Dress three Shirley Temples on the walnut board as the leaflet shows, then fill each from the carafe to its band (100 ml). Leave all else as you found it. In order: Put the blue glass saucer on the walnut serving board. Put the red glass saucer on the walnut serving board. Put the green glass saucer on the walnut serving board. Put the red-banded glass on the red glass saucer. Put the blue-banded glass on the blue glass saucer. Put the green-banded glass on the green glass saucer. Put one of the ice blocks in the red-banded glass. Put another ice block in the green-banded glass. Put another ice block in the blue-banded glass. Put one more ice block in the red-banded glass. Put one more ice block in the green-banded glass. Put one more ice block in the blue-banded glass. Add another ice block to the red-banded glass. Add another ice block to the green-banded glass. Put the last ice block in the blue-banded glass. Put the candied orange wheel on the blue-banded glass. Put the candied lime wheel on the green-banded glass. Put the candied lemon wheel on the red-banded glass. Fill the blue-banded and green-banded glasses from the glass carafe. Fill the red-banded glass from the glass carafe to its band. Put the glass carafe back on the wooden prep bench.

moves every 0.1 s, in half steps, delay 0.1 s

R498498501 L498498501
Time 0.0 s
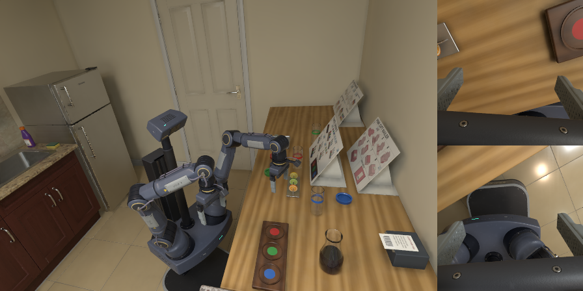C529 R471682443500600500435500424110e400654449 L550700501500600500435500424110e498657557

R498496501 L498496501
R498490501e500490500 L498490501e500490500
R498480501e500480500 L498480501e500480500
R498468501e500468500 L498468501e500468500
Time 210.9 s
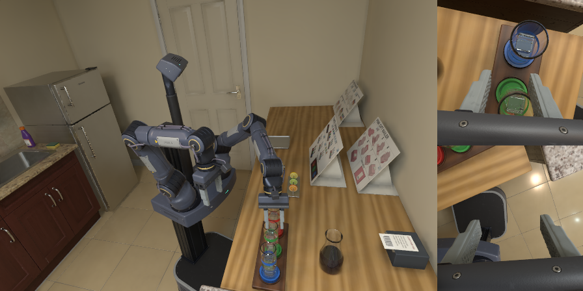C529 R478647428502600498444500417070e409594469 L530689427494592460401500514044e527624528

R569540582498494496460 L559460595502478500500
R571542586500494496472 L562460597502478502500
R569540582500494494500 L559462595502480502500
R569544582498494494500 L561464595502480500500
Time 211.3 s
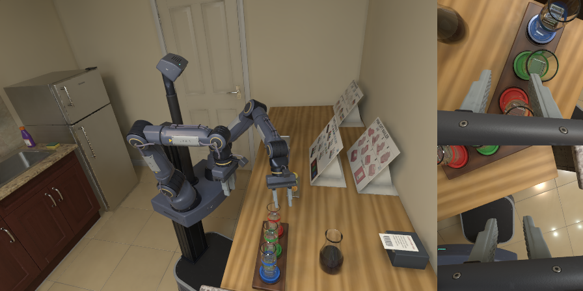C529 R492655445504600497448500415024e414594468 L543681446500592460400499498044e530614546

R569546582498494496500 L562464599504478500500
R569546582500494496500 L562466599504478500500
R569546582500492496500 L562468597502478502500
R567546580498492496500 L562472597502478500500
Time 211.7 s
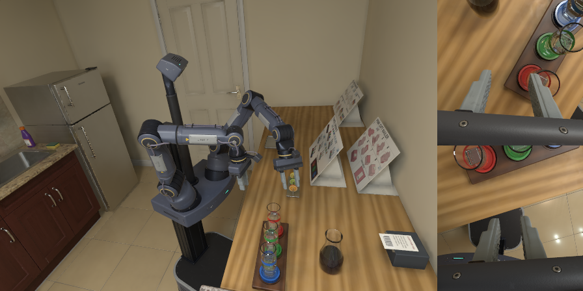C529 R507665461507600497451500413024e425595467 L556674466506592462401499483044e529607562

R569548580498492496500 L562472599502478500500
R567548578500494494500 L562472599502478500500
R567550578500494494500 L562474599502478502500
R564550576498494494500 L562476597502478500500
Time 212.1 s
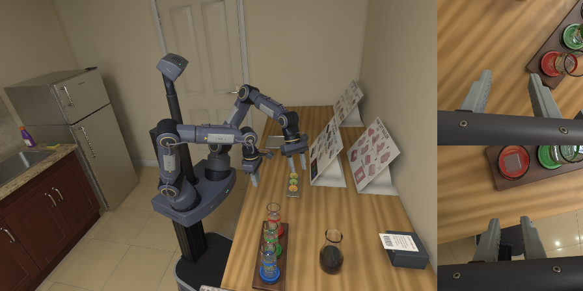C529 R521675477510599496456500410024e441597468 L569668486511593464405499468044e525603575

R564550574498494496500 L561478595502478500500
R564552576500494496500 L562480599502478500500
R566554576500494496500 L562480601502476500500
R564554574498494494500 L560482599502478500500
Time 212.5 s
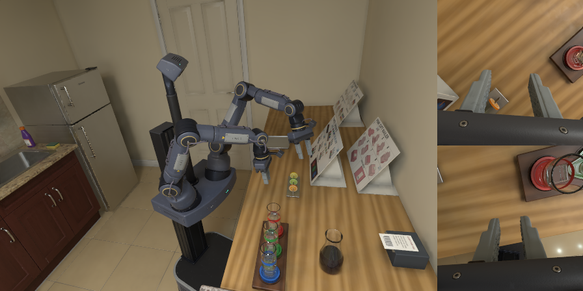C529 R535686493512599495460500408024e457602474 L583664505516593468412499453044e522601584

R562554575498494494500 L560482597502478500500
R562556575500494496500 L562484599502478500500
R564556572500494496500 L559484595502478500500
R562556571500492494500 L551486581502480500500
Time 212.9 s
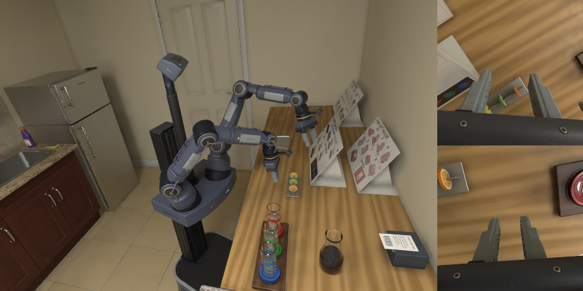C529 R549698509515599494464500407024e473610484 L596660526521594471420499440044e520601589

R562558575498492494500 L540488566502484500500
R562558573498494494500 L520494537
R562556573498494496500
R554548561500494496500 L496498500
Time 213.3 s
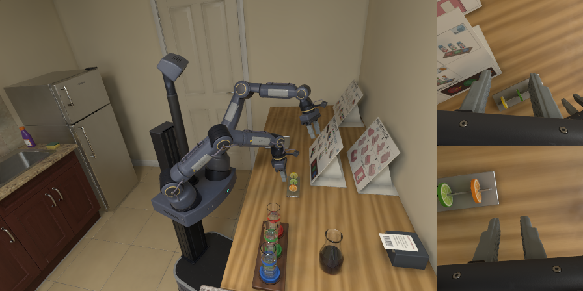C529 R563710524518598494468500405024e486623496 L605659539523594475427500431044e521602590

R541536548500496496500
R521518525
hold
hold
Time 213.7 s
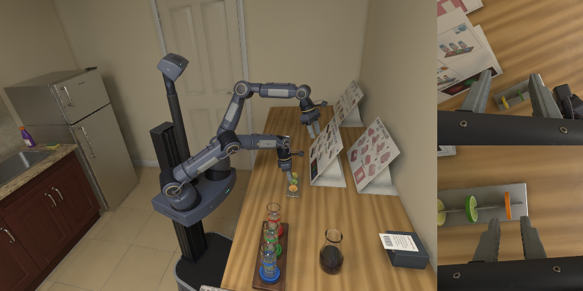C529 R572718534519598494471499404024e494635505 L605659540523594475427500432044e521602590

hold
hold
hold
L496498498
L494498496
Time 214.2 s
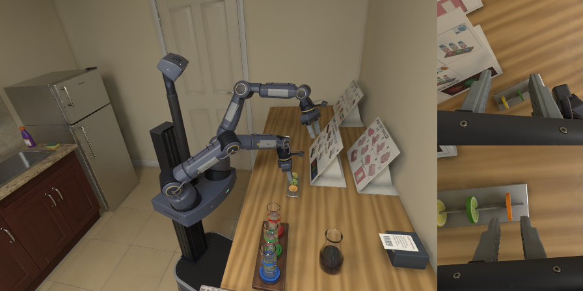C529 R572718534520598494471500404024e494634505 L605659540523594475427500432044e521602590

hold
hold
hold
R504518500
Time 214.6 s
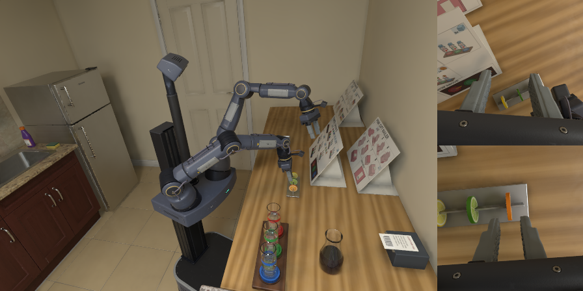C529 R572718534520598494471500404024e494634505 L605659539523594475427500432044e521602590

R510540497500498500500
R512554497 L498498498
R510554497
R506546498
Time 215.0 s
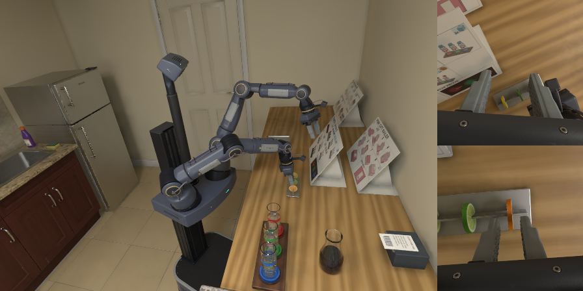C529 R574727534519598494472500404024e496639506 L605659539523594475427500431044e521602590

R502532498
R500516498
hold
hold
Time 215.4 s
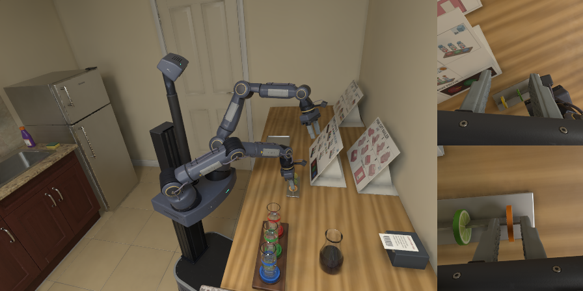C529 R575733533519598494472500404024e498644506 L605659539523594475427500432044e521602590

R496498500500500500476
hold
hold
hold
hold
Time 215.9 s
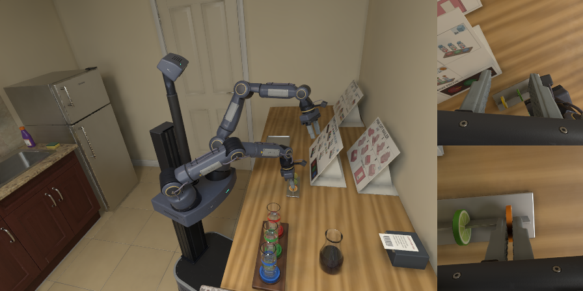C529 R575733533519598494472499404006e498644506 L605659539523594475427500432044e521602590

hold
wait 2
R498478498
R498458496e493484488
R491446486500504498500
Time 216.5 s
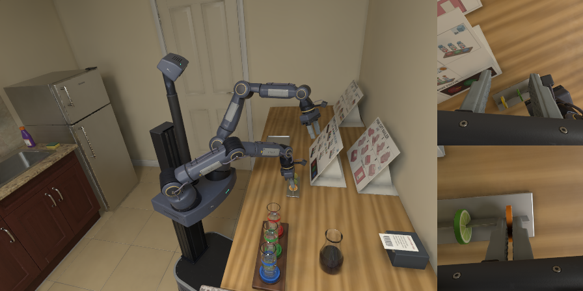C529 R575730533520598494472500404005e498644506 L605659539523594475427500432044e521602590

R484450469500510500500
R473448443500520500500
R463448420500528500500
R459446408500532500500
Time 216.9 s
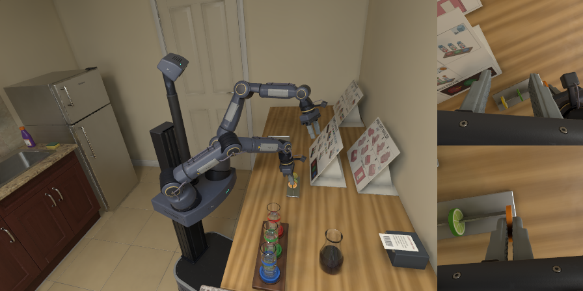C529 R572720525519598492462500407005e494635501 L605659539523594475427500432044e521602590

R457446406500534502500
R457444406500534502500
R457444406500534500500
R456444404500534500500
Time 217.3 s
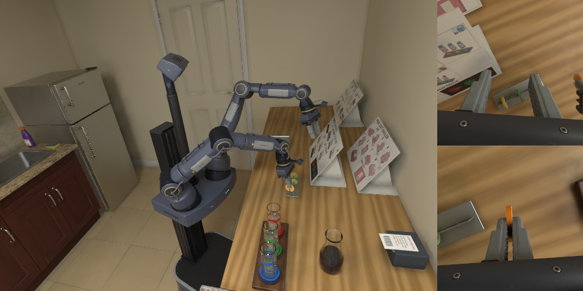C529 R563709506517598488442500419005e486622491 L605659539523594475427500432044e521602590

R457446406500534500500
R456444404500534500500
R455444406498534502500e456468458
R457448410500534502500e460474464 Le506504504
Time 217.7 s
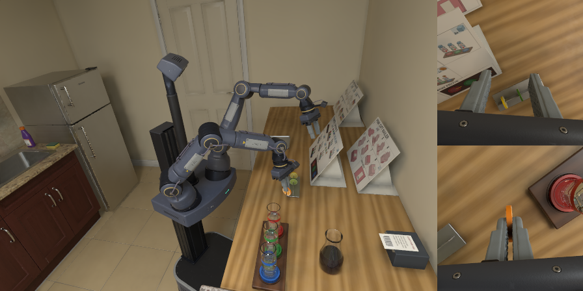C529 R555698486514598484424501435005e476612483 L605659539523594475427500432044e521602590

R459450410500536500500e462478470
R457454408500534500500
R455462406498530500500
R454476404498528500500
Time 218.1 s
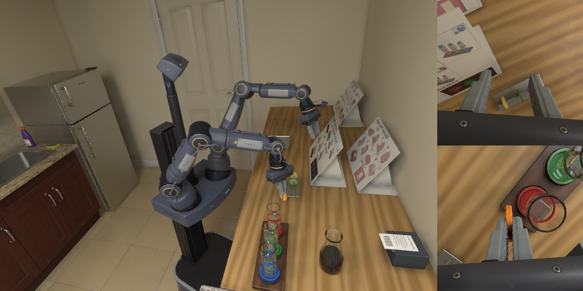C529 R546688468509598482410500455005e467607476 L605659539523594475427500431044e522602591

R454486398500530500500
R454494398500534500500
R452496397500536500500
R452496399500534500500
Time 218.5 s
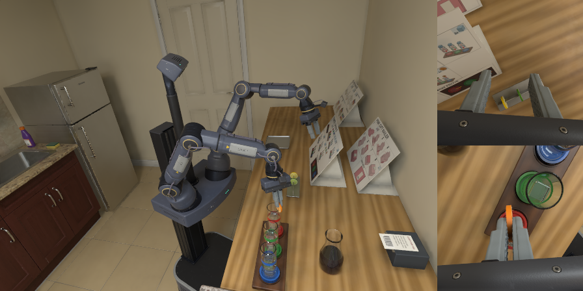C529 R537686447505598480403500477005e460605470 L605659539523594475427500432044e522602591

R450498395500534500500
R450500393500536500500
R450504395498536500500
R452512397498536500500
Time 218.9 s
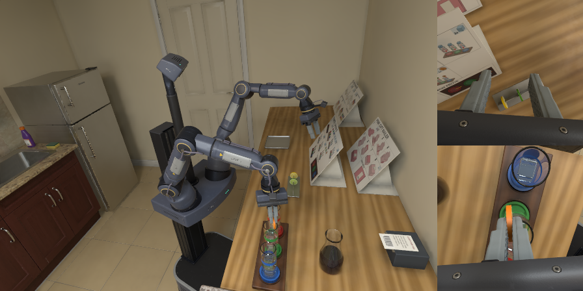C529 R527686426500598480400500502005e457605464 L605659539523594475427500432044e522602591

R454522404500532500500
R461526420500528500500
R468526438498522500500
R482516465498512500500
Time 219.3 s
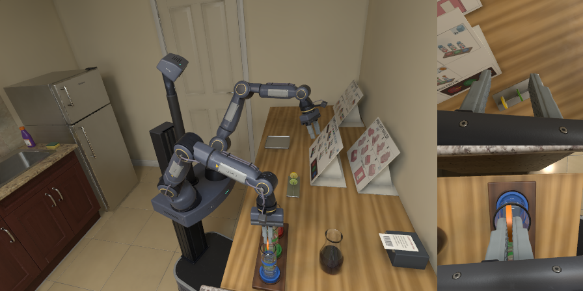C529 R519690407495598480403500524005e457609458 L605659539523594475427500432044e521602591

hold
hold
hold
hold
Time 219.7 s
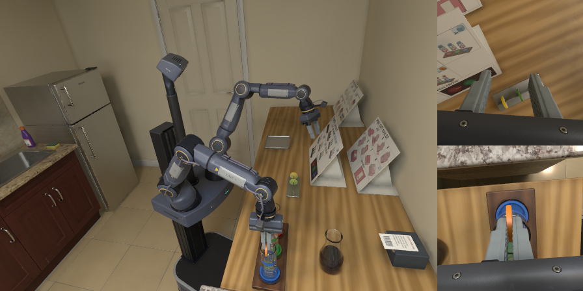C529 R518692404494598480404500527005e458610456 L605659539523594475427500432044e521602591

R498510500
R498522502
R498526502
R498522500
R498520500
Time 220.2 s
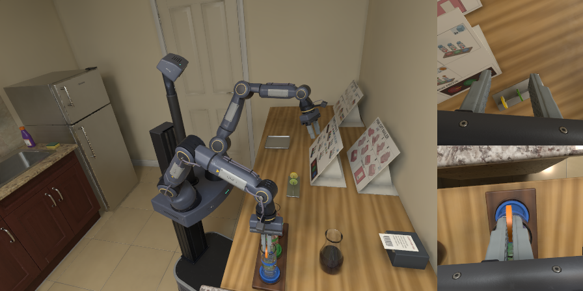C529 R518695405494598480404500527005e459611456 L605659539523594475427500432044e521602591

R496518500500500500517
R498512500
R498504500
hold
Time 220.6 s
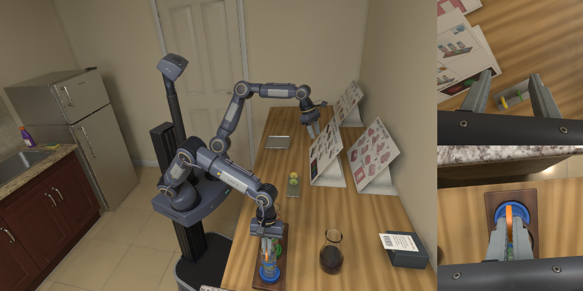C529 R518699404494598480404500527005e460612455 L605659539523594475427500432044e521602591

hold
hold
hold
hold
R496468500 L484520505502492502480
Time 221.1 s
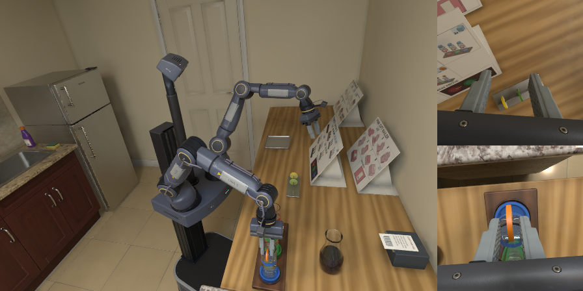C529 R518699404494598480404500527022e460612455 L605659539523594475427500432044e521602591

R494436500500496498500 L471546510502486504500
R488406503500486498500 L459568512502480504500
R480394507500476500500 L453582517502478504500
R478386507500472500500 L451590517502476506500
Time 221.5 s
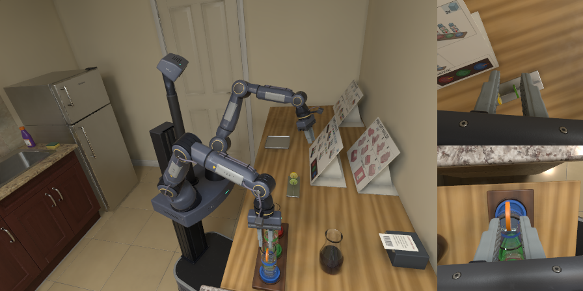C529 R517686405496598479402500521022e456608457 L599669541524595479435499424024e519601592

R476386507500470500500 L451590517502476506500
R476388505502470500500 L453592515504476506500
R476390505500470502500 L453590515504478504500
R476390507500470502500 L455590515504478506500
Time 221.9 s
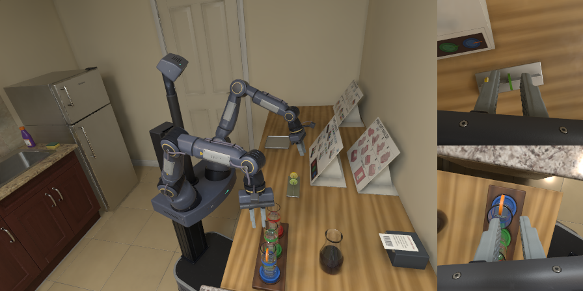C529 R512663406501598479400501500022e446602460 L589688544523596485449499414024e516600593

R474390509500470500500 L455594515502476506500
R478406507500474500500 L457592512502476506500
R482426505500480500500 L457590514502478504500
R490460503500490500500 L465574512502482504500
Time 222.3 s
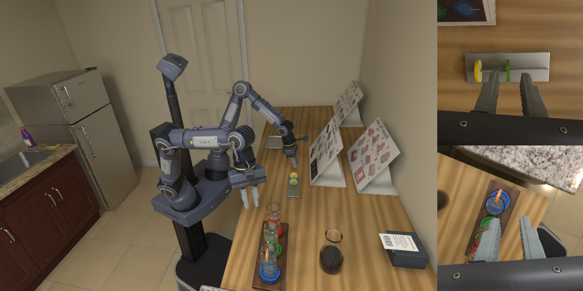C529 R508642407504598479402500480022e441600461 L581708547521597491464499407024e520601590

R494486500500496500500 L471558510502486504500
L482532505502492502500
hold
hold
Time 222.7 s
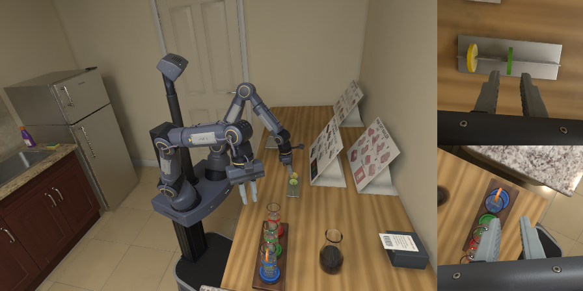C529 R507639407505598480403500477022e440600461 L576718548520598494472500404024e524603586

R496498502
hold
hold
R498500502 L500498502
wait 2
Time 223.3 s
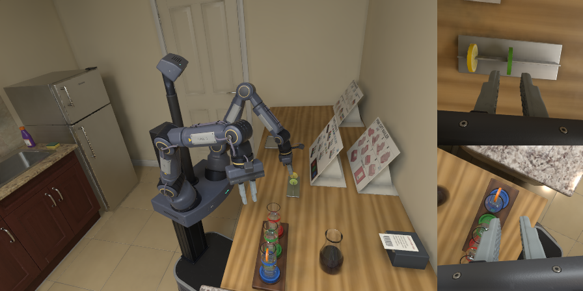C529 R507639408505598480403500477022e440600461 L576718548520598494472500404024e524603586

hold
L506520498
L512542497
L514554497
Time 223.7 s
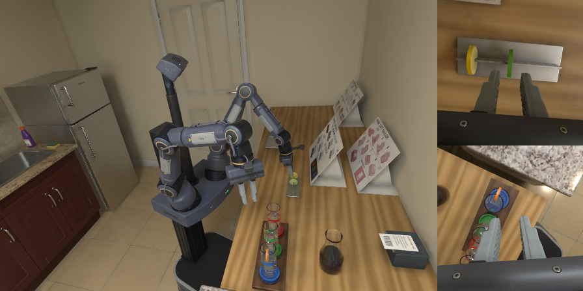C529 R507639408505598479403500477022e440600461 L577721548520598494472500404024e525603585

L510552499
L506546500
L502536500
L500518500
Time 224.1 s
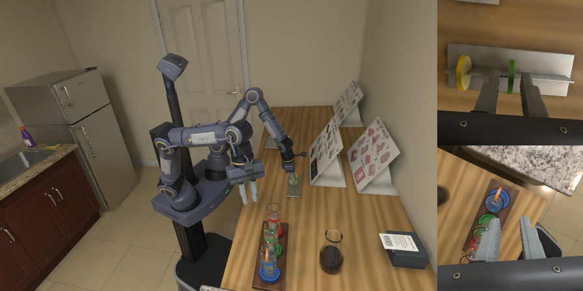C529 R507639408505598479403500477022e440600461 L580731548520598494472500404024e533609580

Le508506504
L498498500
L498498500500498500476
hold
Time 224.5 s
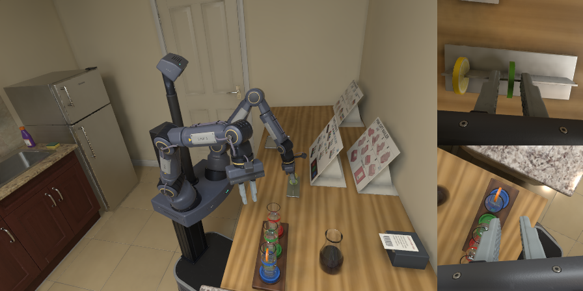C529 R507639408505598479403500477022e440599462 L580733548520598494472500404024e535610580

hold
hold
hold
hold
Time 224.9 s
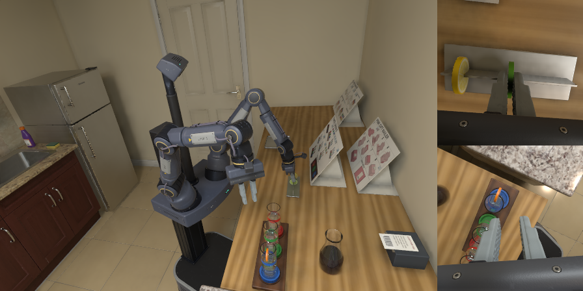C529 R507639408505598479403500477022e440599461 L580733548520598495473500404006e535610580

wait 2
L498478500
L498458498500502500500
L491450488500506500500
L484452471500512500500
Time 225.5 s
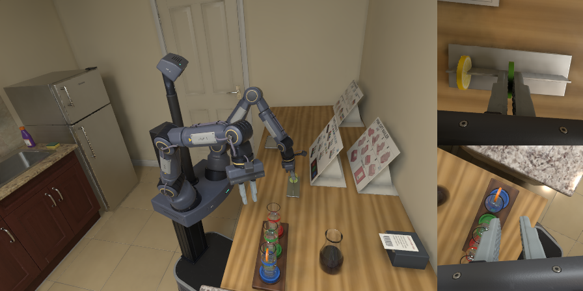C529 R507639408505598479403500477022e440599461 L580728547520598494472500404006e533608581

L473452441500522500500
L463452418500532500500
L455454406500536500500
L454452404500538500500
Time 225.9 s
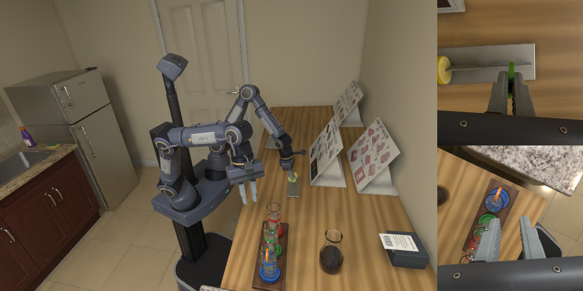C529 R507639408505598479403500477022e440599461 L574718534519598491455500411006e528605582

L454452404500536500500
R498498502 L454452404498536500500
L454452404500538500500
L455452406500538500500
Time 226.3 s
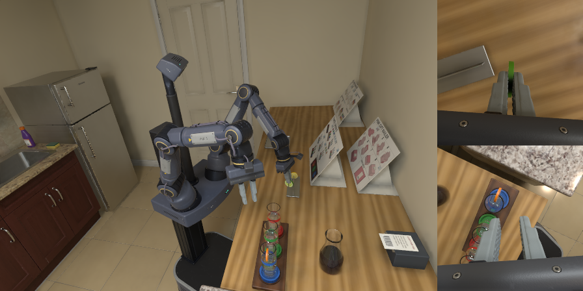C529 R507639408505598479403500477022e440599461 L564708514516598486434500425006e526603578

L452452405500538500500
L455452406498536500500
L454452404500538500500
L455454406500538500500
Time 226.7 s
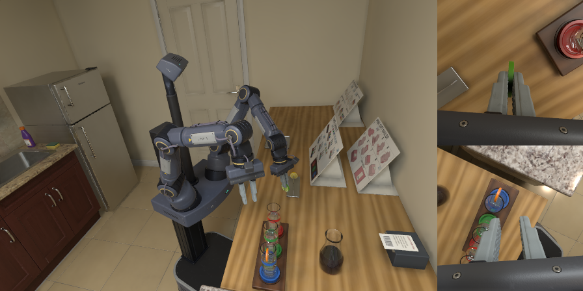C529 R507639408505598479403500477022e440599462 L555699495512598483416500446006e526604571

L455454408500538500500e515520453
L457456412498536500500
L459462416500534500500
L459468416500532500500
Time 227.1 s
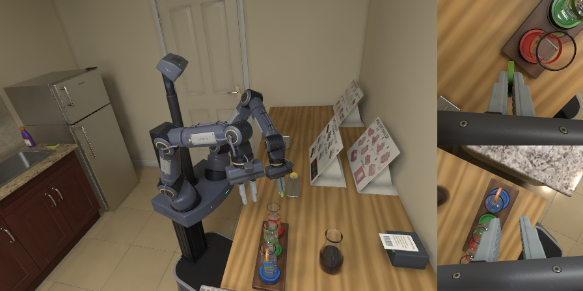C529 R507639408505598479403500477022e440600462 L546689476506598480405500470006e528607562

L457478410500532500500
L453488405498532500500
L452498405498534500500
L452504405498538500500
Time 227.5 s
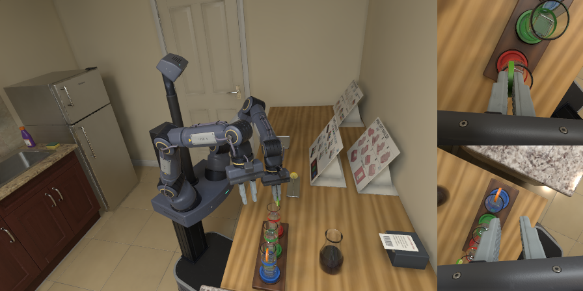C529 R507639408505598479403500477022e440600462 L537686457501598480400500493006e529612548

L455512406500538500500
L453520407500536498500
L460526422498530498500
L469526440498524500500
